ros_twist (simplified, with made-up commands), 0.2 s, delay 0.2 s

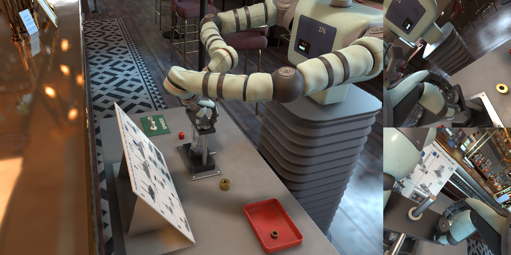R 481 -63 212, 0 0 -100, 93 -37 0, 38, tips 13 14 105, 20 64 106, 6 65 105. L 481 60 211, 0 0 -100, 94 34 0, 38, tips 13 -14 105, 20 -64 105, 5 -65 105. Base. Camera 783 818 750, -26 -78 -56, -95 31 1

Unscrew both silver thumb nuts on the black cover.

right_twist: {linear: {x: -0.001, y: 0.000, z: -0.003}, angular: {x: 0.00, y: 0.00, z: 0.00}}
right_gripper: {position: 0.024}
right_thumb: {thumb_x: 0.000, thumb_y: 0.009, thumb_z: 0.000}
right_index: {index_x: 0.000, index_y: -0.013, index_z: 0.000}
right_middle: {middle_x: 0.000, middle_y: -0.013, middle_z: 0.000}
left_twist: {linear: {x: -0.003, y: 0.000, z: 0.001}, angular: {x: 0.00, y: 0.00, z: 0.00}}
left_gripper: {position: 0.025}
left_thumb: {thumb_x: 0.000, thumb_y: -0.010, thumb_z: 0.000}
left_index: {index_x: 0.000, index_y: 0.011, index_z: 0.000}
left_middle: {middle_x: 0.000, middle_y: 0.013, middle_z: 0.000}
cmd_vel: {linear: {x: 0.000, y: 0.000}, angular: {z: 0.00}}
